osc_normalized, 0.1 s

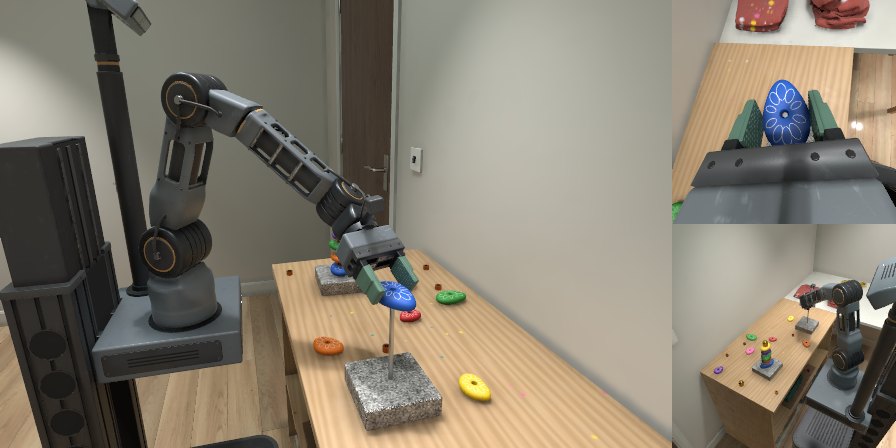R 430 -333 1010, 25 -79 -55, -95 -30 0, 56. Base. Camera 214 -891 1294, 21 93 -29, 97 -23 -2

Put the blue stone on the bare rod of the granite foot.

[0.002, -0.002, -0.131, 0.000, 0.000, 0.000, 0.03, 0.000, 0.000, 0.000]
